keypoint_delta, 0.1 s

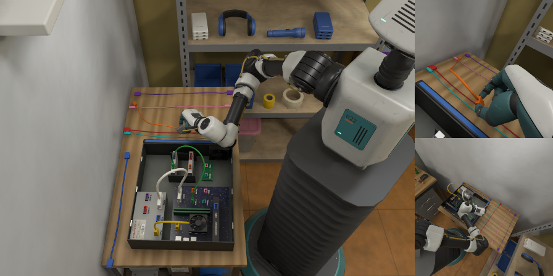R -100 1068 835, -38 91 14, -26 -25 93, 3, tips 14 33 123, 16 60 125, 7 44 67, -10 41 59, -22 40 54. Base. Camera 1215, 0 81 59, 100 0 0

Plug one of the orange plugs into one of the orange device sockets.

R498501503500499503502502494t500504499i500496499m500501499r500501499l500500500 B504513484
